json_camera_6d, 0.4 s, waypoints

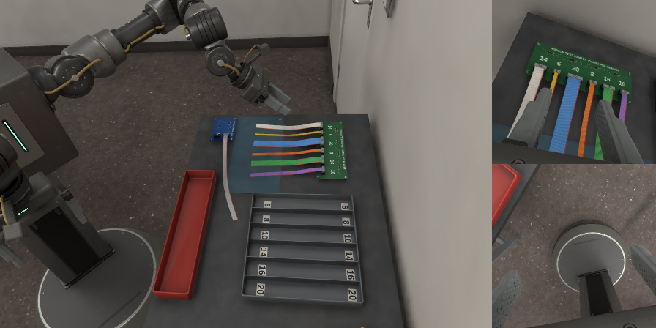R -352 132 670, 10 67 74, -71 56 -42, 110. L 103 -158 991, 81 48 34, -8 67 -74, 45. Camera 774, -10 -67 -74
{"right": {"position": [-0.352, 0.132, 0.670], "rotation": [0.694, 0.488, -0.530, -0.714, 0.563, -0.416], "gripper": 0.110}, "left": {"position": [0.103, -0.158, 0.991], "rotation": [0.581, -0.569, -0.582, -0.085, 0.669, -0.739], "gripper": 0.045}}

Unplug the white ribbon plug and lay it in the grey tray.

{"right": {"position": [-0.353, 0.131, 0.670], "rotation": [0.694, 0.488, -0.530, -0.714, 0.564, -0.415], "gripper": 0.110}, "left": {"position": [0.113, -0.148, 0.986], "rotation": [0.530, -0.508, -0.679, -0.117, 0.749, -0.653], "gripper": 0.045}}
